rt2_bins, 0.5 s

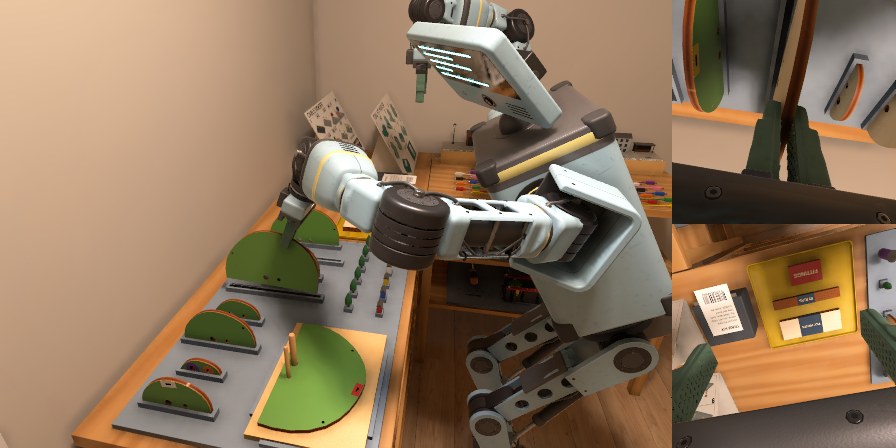R 352 -251 395, 0 0 -100, 0 100 0, 110. L 596 227 166, 37 2 -93, 4 100 4, 7. Base. Camera 288 1016 635, 21 -86 -46, -97 -23 -2

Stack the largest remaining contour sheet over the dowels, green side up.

0 128 128 128 128 128 128 0 114 161 145 169 94 84 255 128 128 128
